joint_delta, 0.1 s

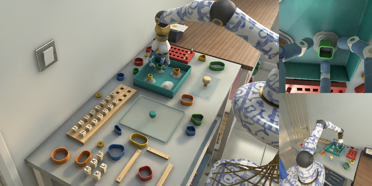R joints -19 56 -38 75 36 60 -1, 626 -26 42, 0 0 -100, 92 -40 0, 45, tips 0 -31 147, 26 15 147, -27 15 147. Torso joints 561. Base. Camera 129 1099 864, 37 -68 -64, -87 -49 2

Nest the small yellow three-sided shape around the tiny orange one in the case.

R502472486508490528518501t500500500i501500500m500500500 B500500500
